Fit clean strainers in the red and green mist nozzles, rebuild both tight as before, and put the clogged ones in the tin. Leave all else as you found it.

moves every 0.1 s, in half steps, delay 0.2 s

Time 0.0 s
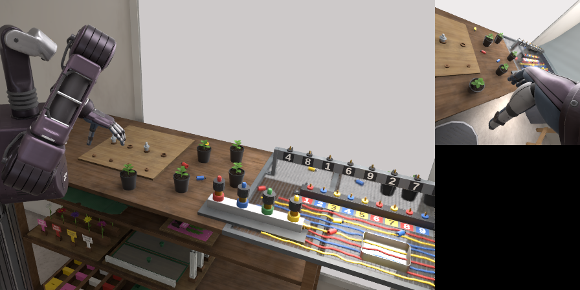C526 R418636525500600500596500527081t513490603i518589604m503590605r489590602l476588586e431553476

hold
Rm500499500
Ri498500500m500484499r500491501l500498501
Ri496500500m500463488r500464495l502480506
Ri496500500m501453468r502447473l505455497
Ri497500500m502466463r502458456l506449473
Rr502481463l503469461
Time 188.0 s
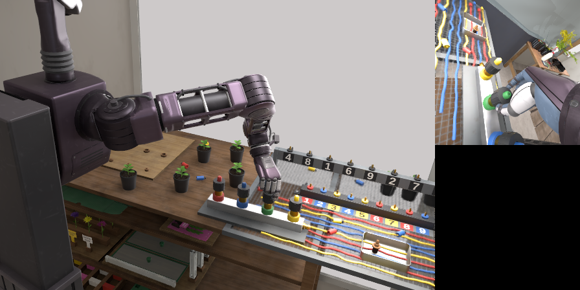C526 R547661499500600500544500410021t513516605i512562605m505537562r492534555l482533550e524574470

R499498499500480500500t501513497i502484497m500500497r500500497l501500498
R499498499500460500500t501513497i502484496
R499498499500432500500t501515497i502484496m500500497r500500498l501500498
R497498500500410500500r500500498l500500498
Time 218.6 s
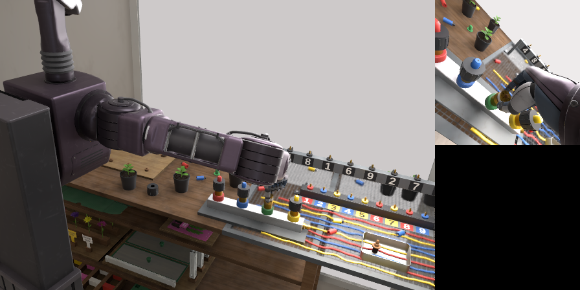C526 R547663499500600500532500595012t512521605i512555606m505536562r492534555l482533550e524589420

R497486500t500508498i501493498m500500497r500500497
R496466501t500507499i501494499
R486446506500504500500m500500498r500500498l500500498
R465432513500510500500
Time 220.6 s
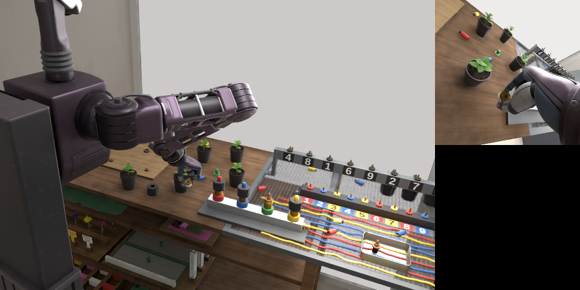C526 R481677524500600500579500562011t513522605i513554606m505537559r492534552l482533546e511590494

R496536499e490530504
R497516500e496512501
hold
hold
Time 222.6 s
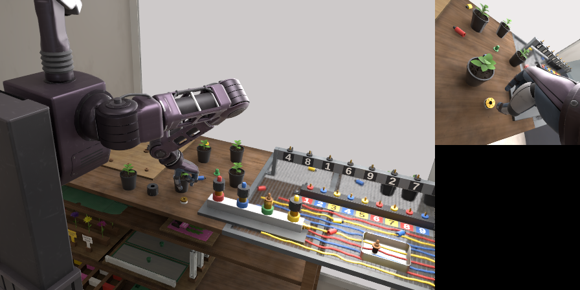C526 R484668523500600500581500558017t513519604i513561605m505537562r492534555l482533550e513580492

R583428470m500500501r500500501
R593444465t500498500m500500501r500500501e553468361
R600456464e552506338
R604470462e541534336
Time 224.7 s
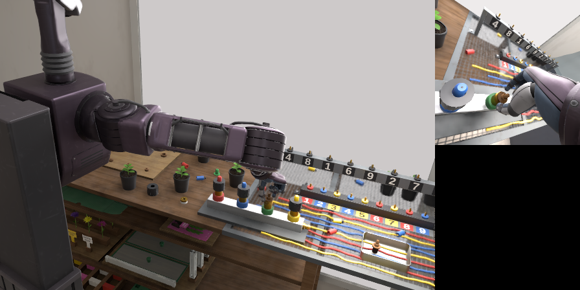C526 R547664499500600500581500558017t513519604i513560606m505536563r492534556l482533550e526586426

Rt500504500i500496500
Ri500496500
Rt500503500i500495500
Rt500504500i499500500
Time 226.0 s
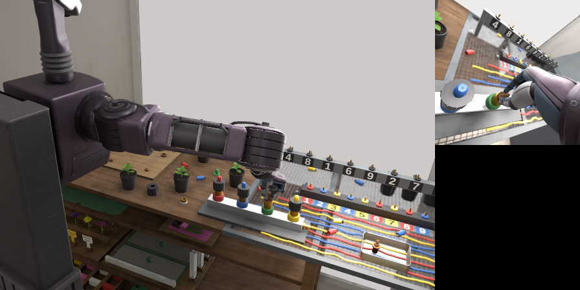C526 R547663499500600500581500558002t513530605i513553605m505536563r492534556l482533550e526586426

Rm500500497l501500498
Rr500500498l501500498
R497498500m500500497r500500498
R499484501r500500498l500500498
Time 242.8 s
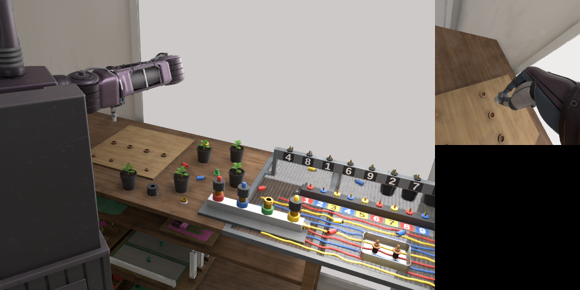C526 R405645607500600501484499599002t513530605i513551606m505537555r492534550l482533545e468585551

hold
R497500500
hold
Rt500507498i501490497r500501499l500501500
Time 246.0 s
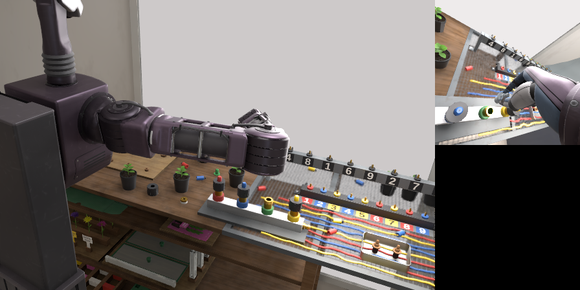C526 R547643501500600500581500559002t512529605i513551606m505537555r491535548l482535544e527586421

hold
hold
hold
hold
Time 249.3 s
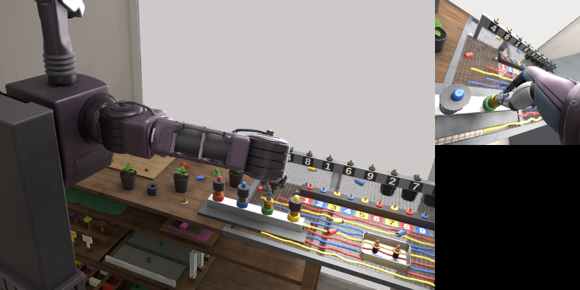C526 R547660499500600500581500559002t513529605i513551606m505537555r491535548l482535544e528589423

R499508501
R499510501
R497510500
R497510500
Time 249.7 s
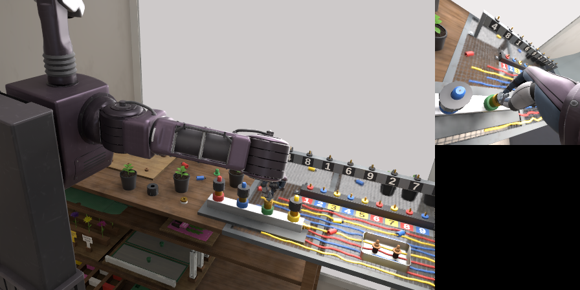C526 R547662499500600500581500559002t513529605i513551606m505537555r491535548l482535544e528590424

R497508500
hold
R499498501
hold
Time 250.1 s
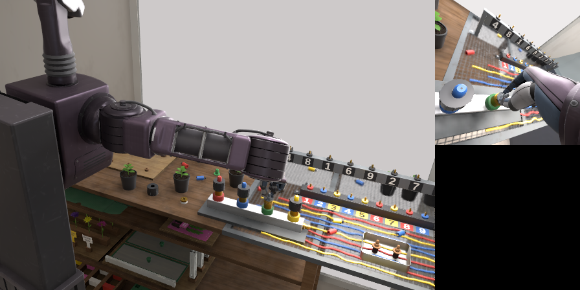C526 R547663499500600500581500559002t513529605i513551606m505537555r491535548l482535544e528590424

hold
R497500500
hold
hold
Rt500505499i501495499
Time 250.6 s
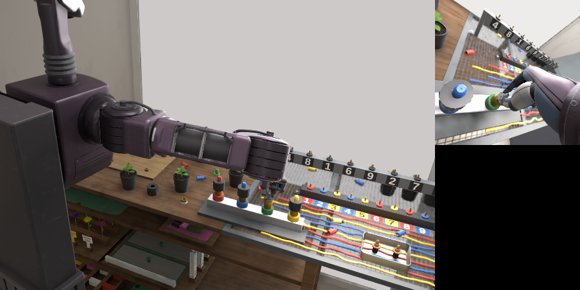C526 R547663499500600500581500559002t513529605i513551606m505537555r491535548l482535544e528590424

Rt500501500i500499500
Rt500498500i500502500
Rt500496500i499504500
Rt500492500i499508500m500500501r500500501l500500501
Rt500487499i500514499m500500504
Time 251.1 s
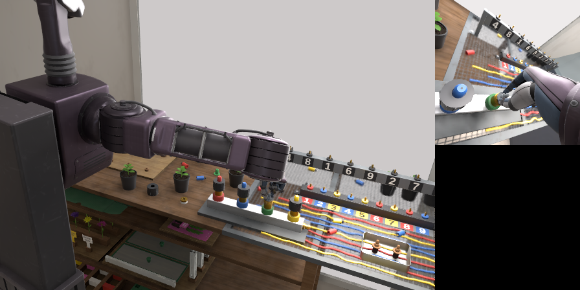C526 R547663499500600500581500559004t513527605i513552606m505537555r491535548l482535544e528590424

Rt500491499i500510499r500499505l500498505
Rt500495500i500504500m500500503
Rm500500504l500500503
Rr500500502l501500501
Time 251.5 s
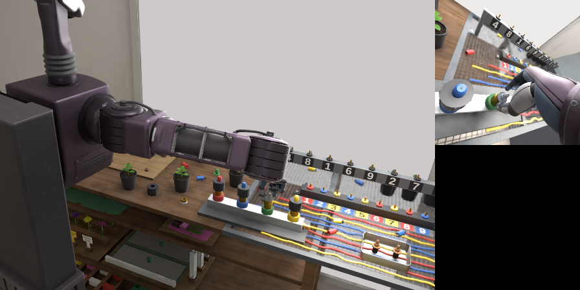C526 R547663499500600500581500559022t513516604i513564605m505537558r491534551l482533547e528590424

R499492501m500500503l501500501
R499474501r500500502
R492454503l500500501
R476438507
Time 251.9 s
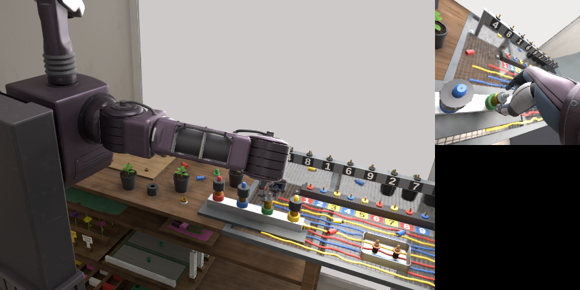C526 R547662499500600500581500559022t513515605i512564606m505537562r491534554l482533549e528590423

R453434516
R427450526
R406470533
R397486536
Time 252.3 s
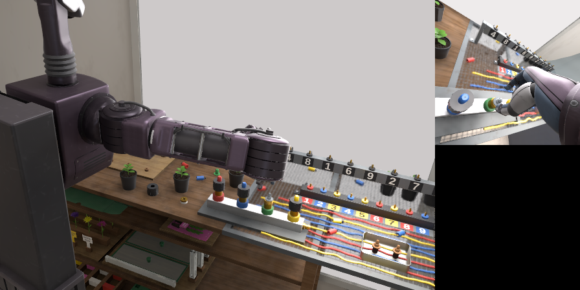C526 R541650502500600500581500558022t513516605i512564606m505537562r491534555l482533550e528588423

R394496536e513494578
R394506536e511486595
R396512538
R396522538e490448639
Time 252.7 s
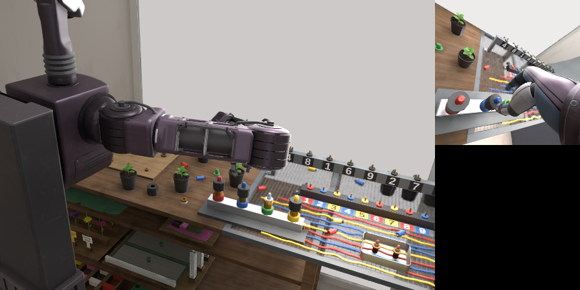C526 R518648510500600500581500558022t513516605i512564606m505537562r491534555l482533550e531586439

R398530535e470432659
R407538532e450440662
R410550529e436478650
R417566528e430508636
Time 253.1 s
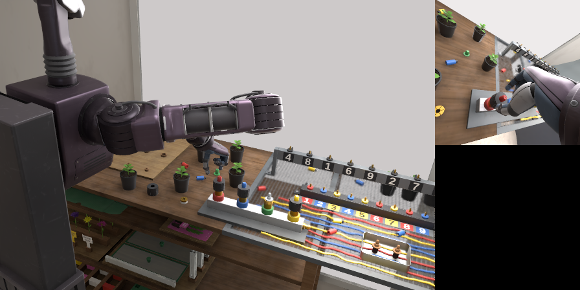C526 R500653517501600500581499559022t513516605i512564606m505537562r491534555l482533550e525576470

R429576523e434536609
R446584517e443558581
R461584512e459568553
R477570506
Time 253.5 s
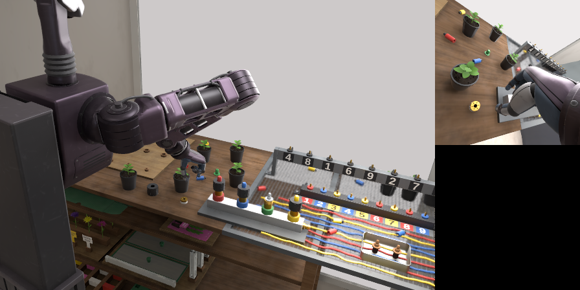C526 R483670523500600500581500558022t513516605i512564606m505537562r491534555l482533550e512582494

R490550502
R496524499
hold
hold
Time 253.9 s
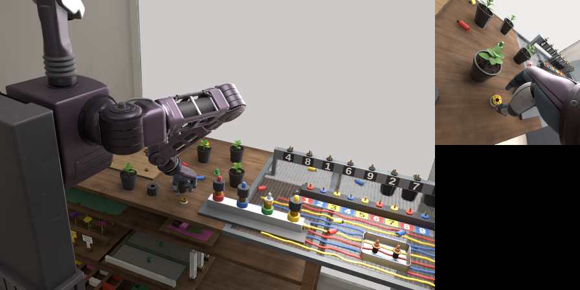C526 R481680523500600500581500558022t513516605i512564606m505537562r491534555l482533550e509592497

hold
hold
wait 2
R497514500
R497530500
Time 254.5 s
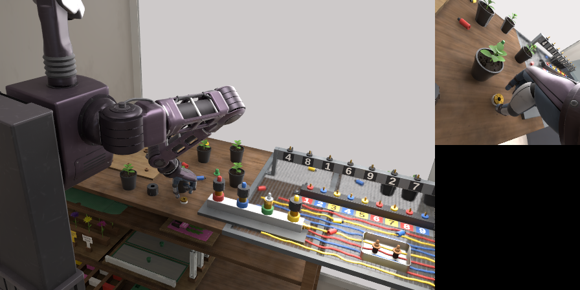C526 R480681523500600500581500559022t513516605i512564606m505537562r491534555l482533550e509592497

R497534500e490524504
R499526499
R497516497
hold
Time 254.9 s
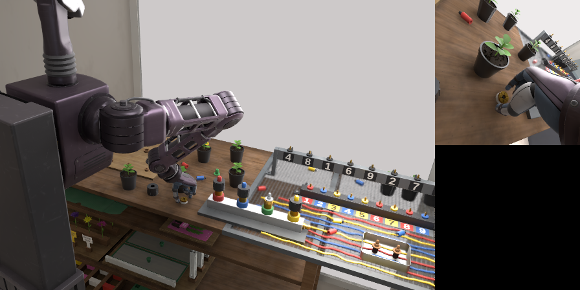C526 R481686523500600500581500559022t513516605i512564606m505537562r491534555l482533550e508596498

hold
R497504500i500498500
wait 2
Rt500505500i500494500
hold
Ri500493500
Rt500506500i501492500
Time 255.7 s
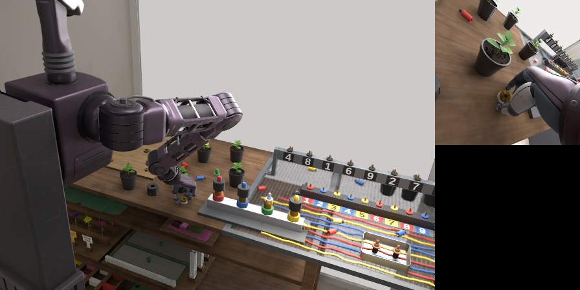C526 R480687523500600500581500559020t512518605i512563606m505537562r491534555l482533550e508596498

Rt500506500i501491500
Rt500505500i501490499
Rt500505500i501489499
Rt500505500i501488499
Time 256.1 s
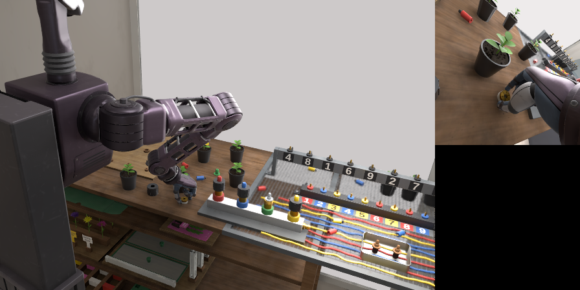C526 R481687524501600501581499558013t513524605i512561607m505537562r491534555l482533550e508596498

Rt500506500
Rt500504499i501492498
Rt501505498i502490497m500500498r500500498l501500499
Rm500500497l501500498
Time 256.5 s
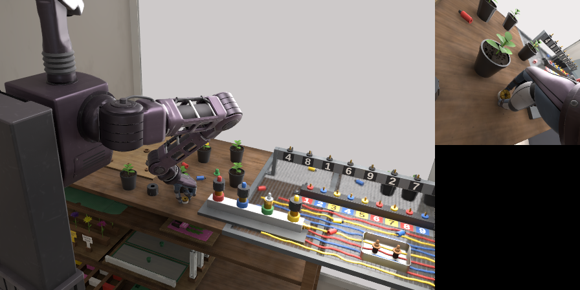C526 R480687524501600501581499558009t512526605i512558607m505537562r491534555l482533550e508596498

R497494497r500500498
R497476497m500500497r500500498l500500498
R503448500e514452494
R511420497e518430487
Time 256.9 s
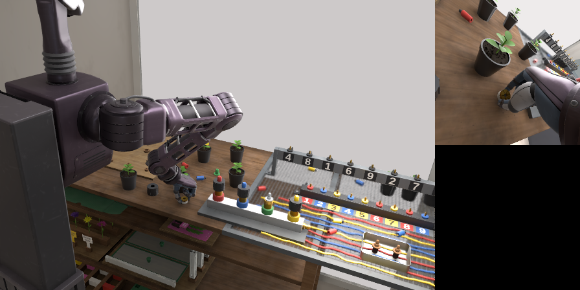C526 R480685523500600500581500559009t513525605i513556606m505537559r491534553l482533548e508595498

R523406491
R537402486
R551410480e542410435
R565416477e543410416
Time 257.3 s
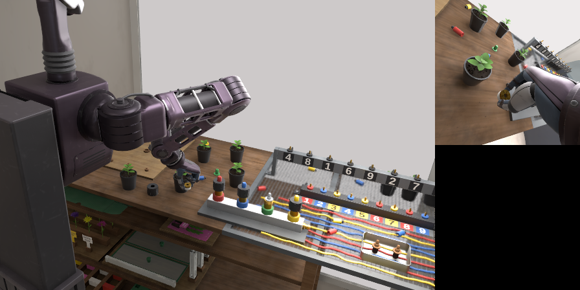C526 R485667522500600500581500559009t513524605i513555606m505537558r491534552l482533547e514580491

R575430472e540426402
R585442471i500494499r500501499l500501499e543448385
R592454467e544480367
R596466465e543510354
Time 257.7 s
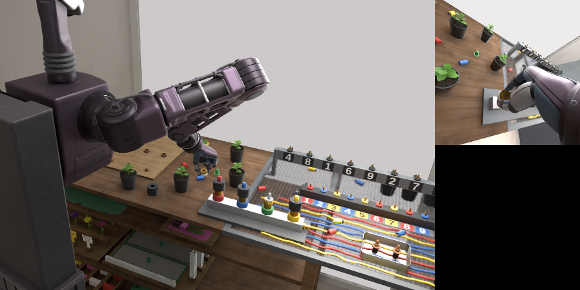C526 R501652516500600500581500559009t513525605i513556606m505537558r491534552l482533547e523564472

R600478464e531532354
R602486465e520548360
R599496465e509560374
R600506464e499566393
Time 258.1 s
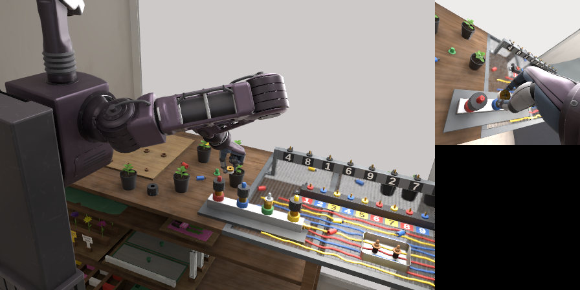C526 R521647508499600500581500559009t513525605i512556606m505537558r491535551l482534546e529569442

R599518465e494560418
R590530468e492548442
R566538475e495538468
R535542487e500528489
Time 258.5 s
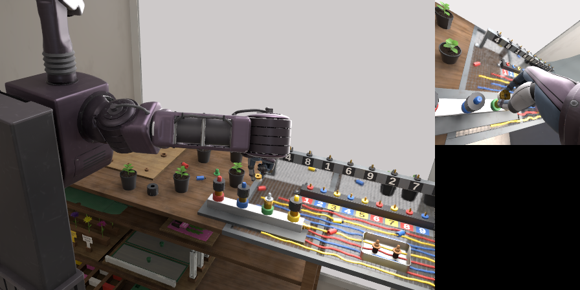C526 R542651501499600500581500558009t513525605i512556606m505537558r491535551l482534546e528581424

R513532496e503518500
R501516501
R499502501
hold
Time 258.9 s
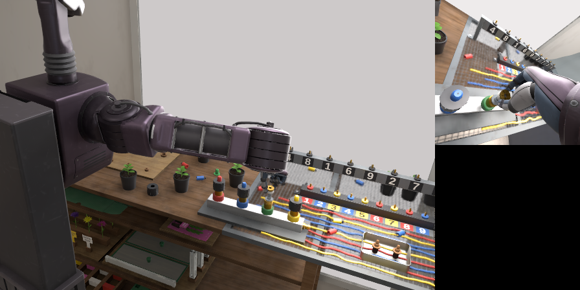C526 R547657499500600500581500559009t513525605i512556606m505537558r491535551l482534546e528585423

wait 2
R497500500
R496502499
R496506499
R497508500
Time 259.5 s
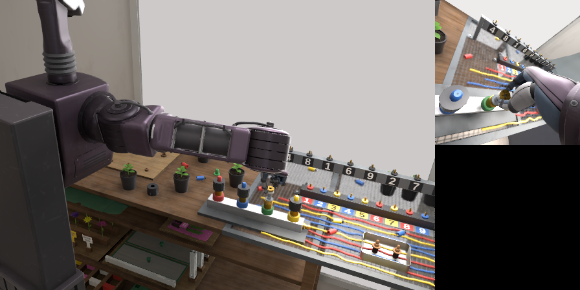C526 R547657499500600500581500559009t513525605i512556606m505537558r491535551l482534546e528585423

R499510501
R499510501
R497510500
R497510500
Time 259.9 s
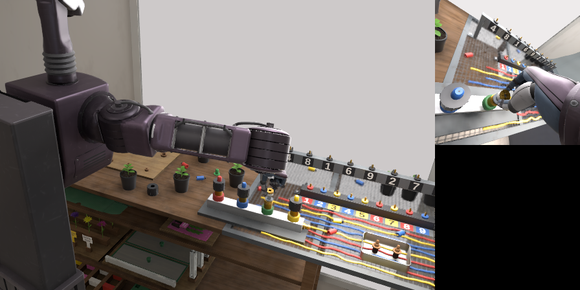C526 R547659499500600500581500559009t513525605i512556606m505537558r491535551l482534546e528585424

R497510500
R499510501
R499510501
R497510500
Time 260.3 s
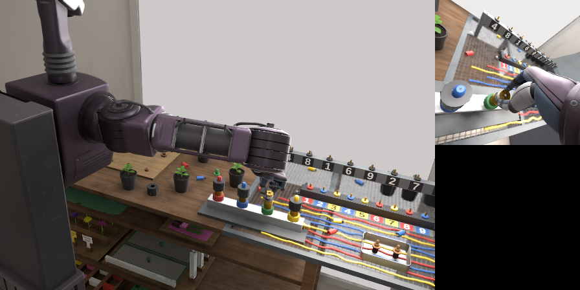C526 R547662499500600500581500559009t513525605i512556606m505537558r491535551l482534546e528586425

R497508500e497510497
hold
hold
hold
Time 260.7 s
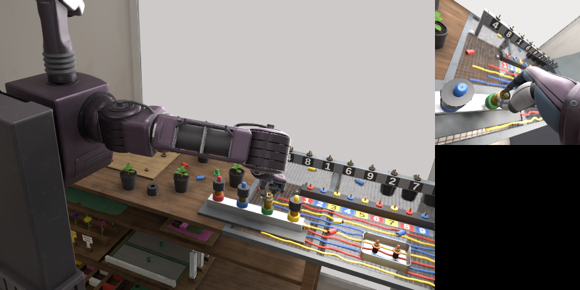C526 R547663499500600500581500559009t513525605i512556606m505537558r491535551l482534546e528587425

hold
hold
hold
hold
Rt499506498
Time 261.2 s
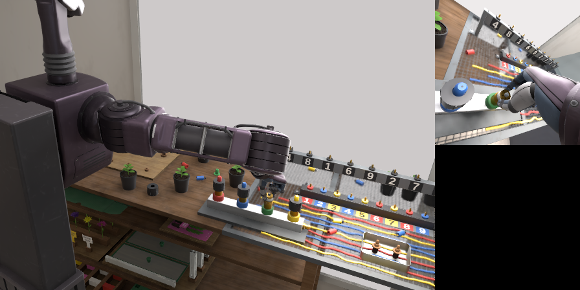C526 R547663499500600500581500559009t513525605i512556606m505537558r491535551l482534546e528587425

Rt500504499i501496499
Rt500501500i500499500
Rt500498500i500502500
Rt500496500i500504500
Rt500494500i500506500
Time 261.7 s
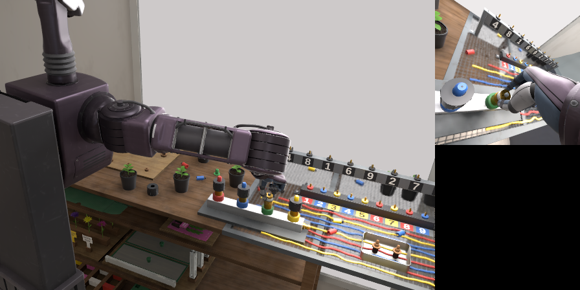C526 R547663499500600500581500559010t513524605i512556606m505537558r491535551l482534546e528587425

R499498501t500492500i500507499m500500502r500500502l500500501
Ri500504499m500499503
Rt500497500m500500504l500500501
Rr500500502l500500501
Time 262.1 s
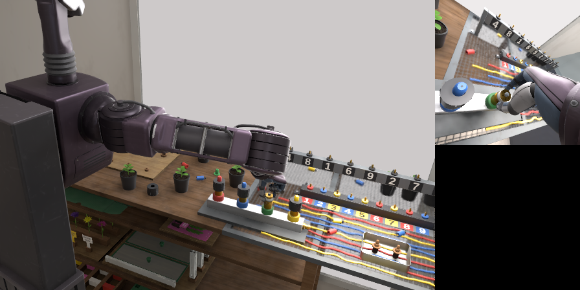C526 R547663499500600500581500559021t513516605i512564605m505536559r491535552l481534547e528587425

Ri500499500l500500501
R497492500l500500501
R497474500r500499501
R494454506l501500501
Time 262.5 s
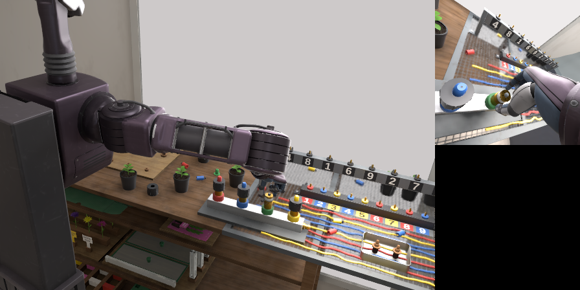C526 R547663499500600500581500559022t513515605i513563605m505537562r491535554l481534548e528587425

R486438523
R474438544
R458458574l500499501
R447480594
